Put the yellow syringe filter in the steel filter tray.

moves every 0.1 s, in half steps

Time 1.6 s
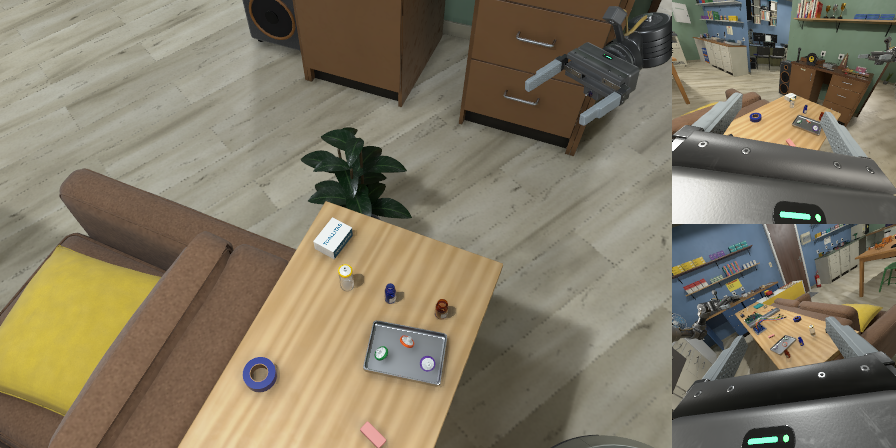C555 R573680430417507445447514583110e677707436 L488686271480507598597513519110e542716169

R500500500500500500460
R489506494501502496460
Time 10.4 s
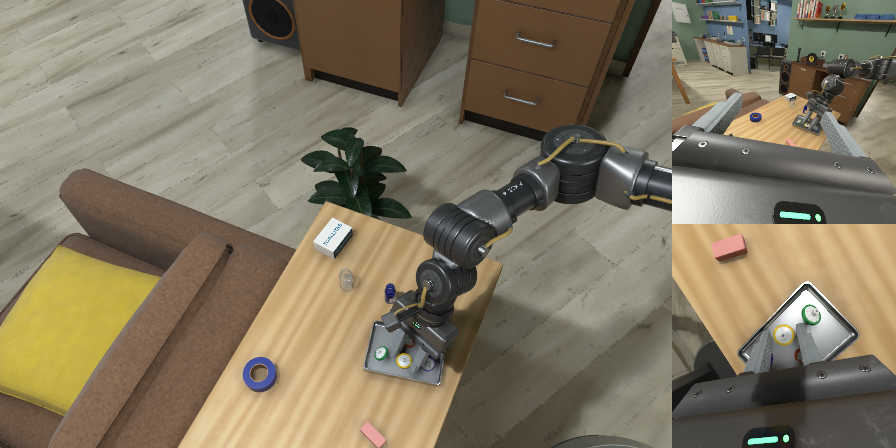C555 R507755348468590471432500573034e577690405 L488686271480507598597513519110e542716169

R501466501
R501448501
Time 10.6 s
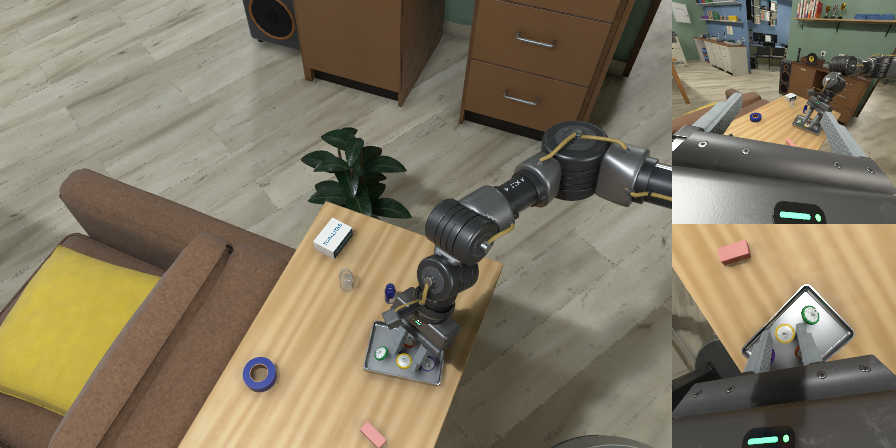C555 R507752349468590470432500573034e577688405 L488686271480507598597513519110e542715169

R504430504
R513414510
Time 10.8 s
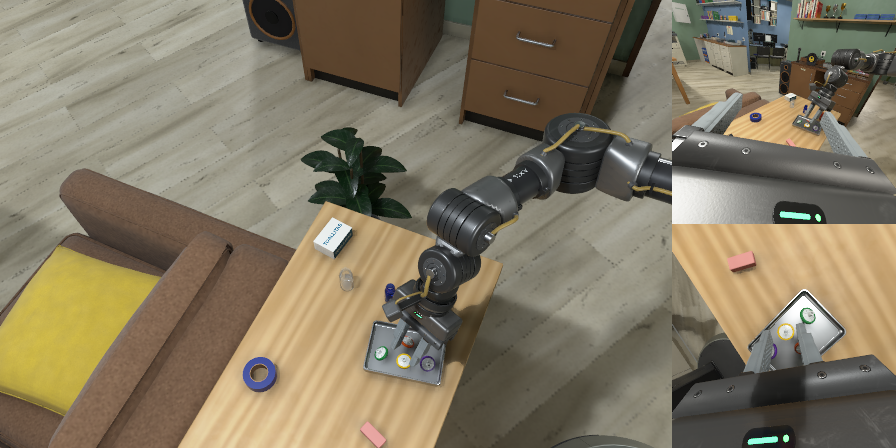C555 R507745349468590471432500573034e577684406 L488686271480507598597513519110e542715169

R523410520e513428527
R530414527e521422535
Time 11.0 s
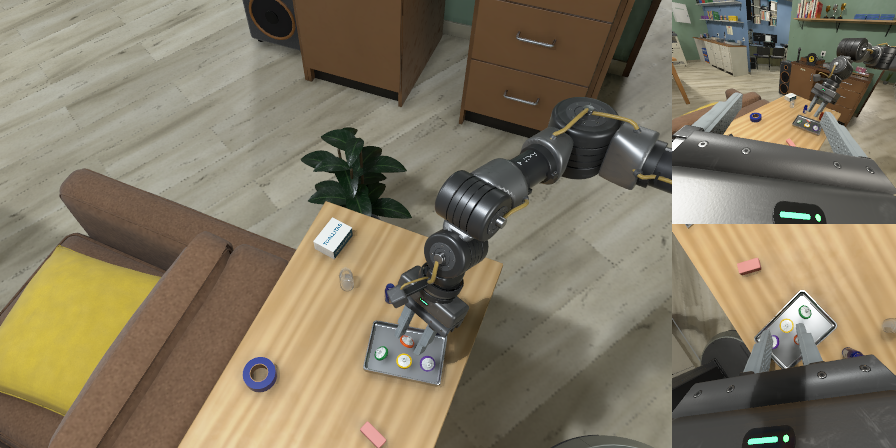C555 R510736351468590471432500573034e578678408 L488686271480507598597513519110e542716169

R528432528500500500540e527426535
R524454521500498500540e524444527
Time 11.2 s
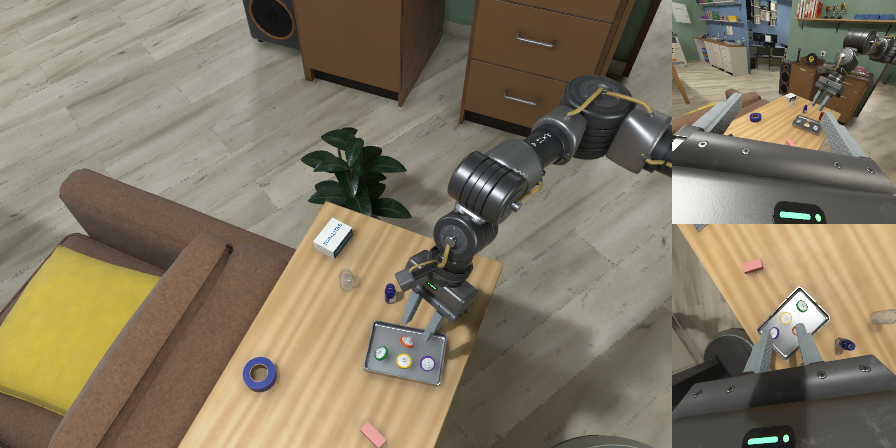C555 R512731353468590471432500573034e581671412 L488686271480507598597513519110e542716169

R514474514500498500540e517462517
R506488506499500499540e508482509
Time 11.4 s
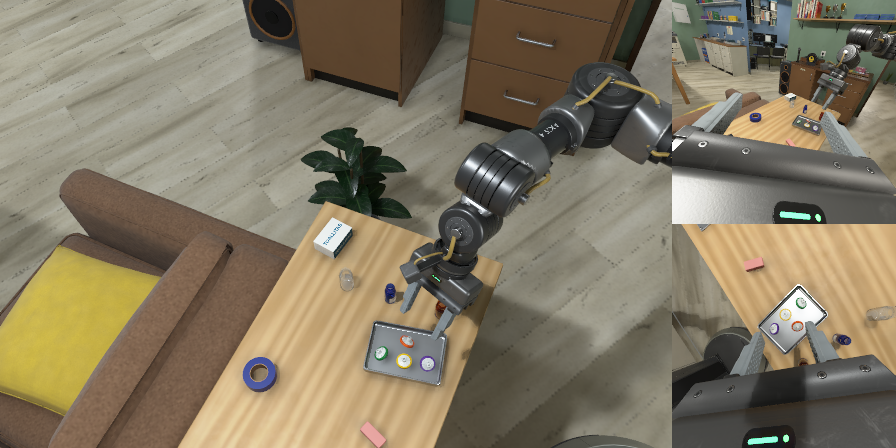C555 R514728355468590470431499573058e583666414 L488686271480507598597513519110e542716169

Re503492503
hold
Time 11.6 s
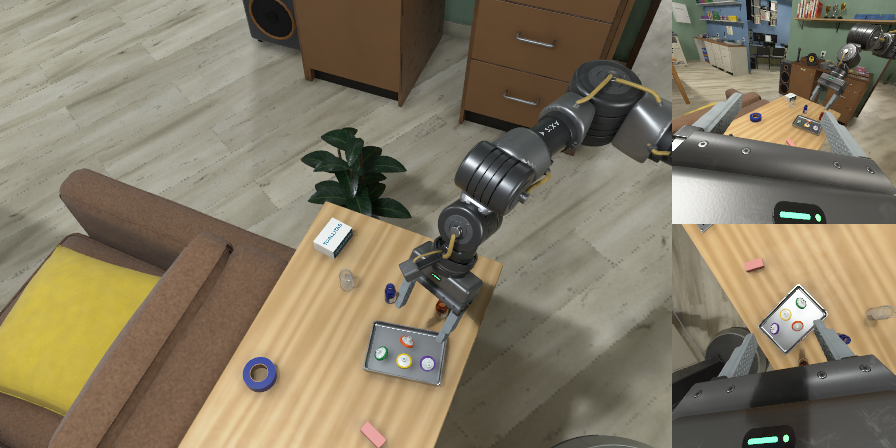C555 R514727355468590470432500573083e583665414 L488686271480507598597513519110e542715169

hold
hold
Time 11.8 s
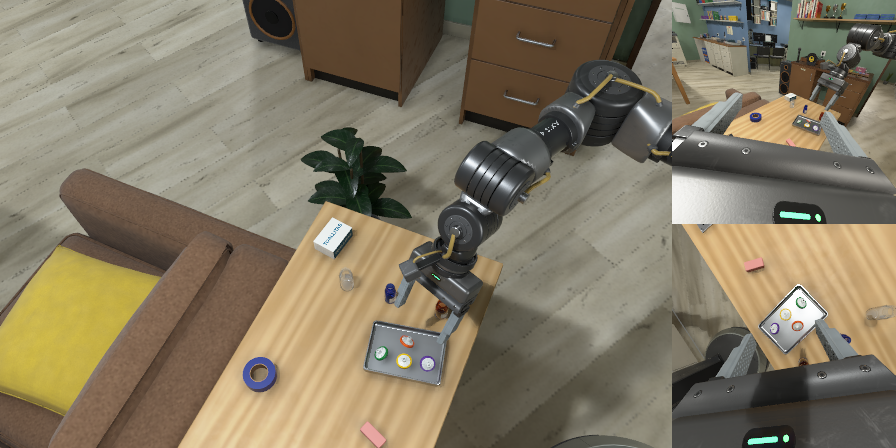C555 R514727355468590470432500573083e583665414 L488686271480507598597513519110e542716169

hold
hold
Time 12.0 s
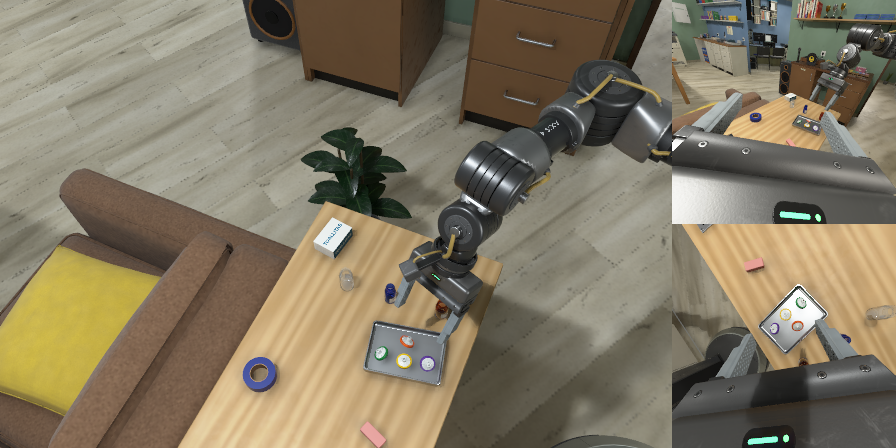C555 R514727355468590470432500573083e583665414 L488686271480507598597513519110e542716169

hold
hold
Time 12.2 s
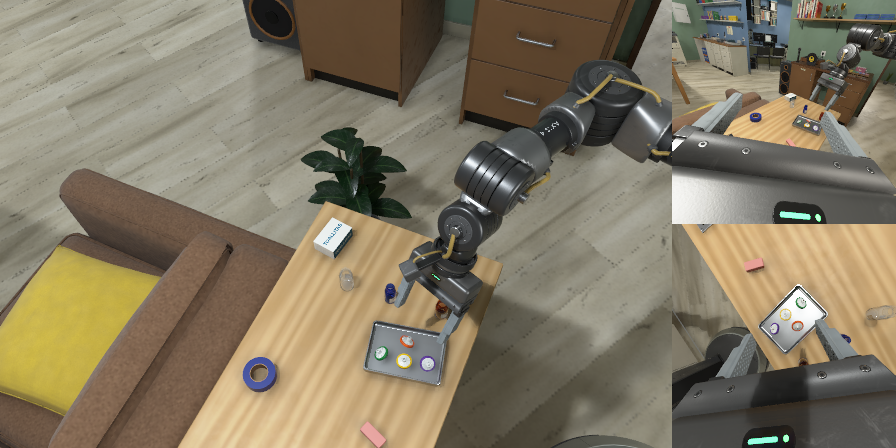C555 R514727355468590470432500573083e583665414 L488686271480507598597513519110e542716169

hold
hold
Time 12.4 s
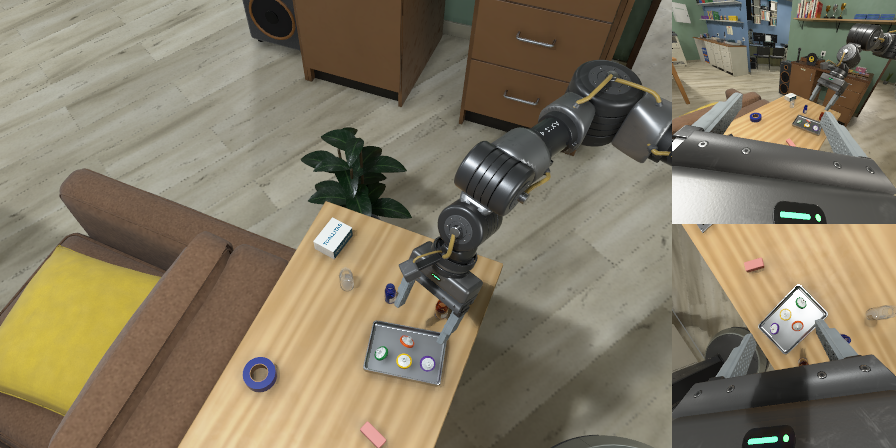C555 R514727355468590470432500573083e583665414 L488686271480507598597513519110e542716169

done
